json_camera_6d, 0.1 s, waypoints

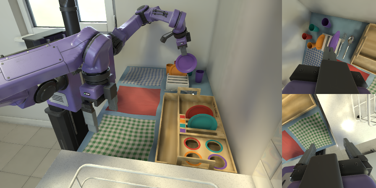R -110 67 529, 2 84 54, -40 50 -77, 94. L 237 -228 980, 33 55 77, -4 82 -57, 3. Base. Camera 1405, -2 -84 -54
{"right": {"position": [-0.110, 0.067, 0.529], "rotation": [0.916, 0.198, -0.349, -0.401, 0.499, -0.768], "gripper": 0.094}, "left": {"position": [0.237, -0.228, 0.980], "rotation": [0.942, -0.162, -0.295, -0.038, 0.820, -0.572], "gripper": 0.003}, "base": [0.000, 0.000, 0.000]}

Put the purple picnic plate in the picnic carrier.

{"right": {"position": [-0.109, 0.067, 0.529], "rotation": [0.916, 0.198, -0.349, -0.400, 0.500, -0.768], "gripper": 0.094}, "left": {"position": [0.235, -0.209, 0.943], "rotation": [0.939, -0.167, -0.300, -0.041, 0.813, -0.580], "gripper": 0.000}, "base": [0.000, 0.000, -0.001]}
